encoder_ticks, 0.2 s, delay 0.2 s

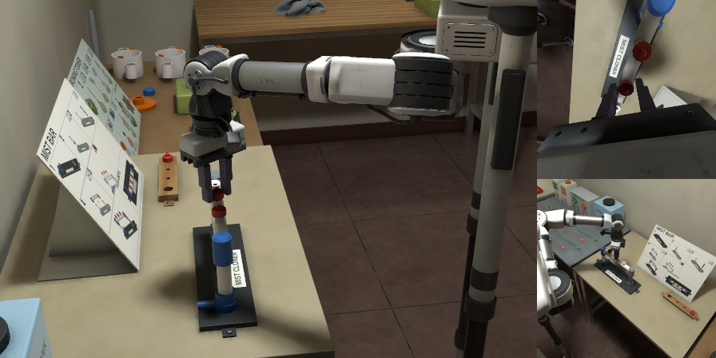R joints -94 111 88 113 69 83 -163, 603 253 181, 0 -1 -100, 57 82 -1, 32. Torso joints 642. Base. Camera 206 1382 803, 23 -86 -45, -97 -24 -3
981,3316,3053,3336,2835,2995,190,32,642,0,0,2048

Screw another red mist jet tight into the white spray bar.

982,3316,3054,3335,2835,2996,191,21,642,0,0,2048
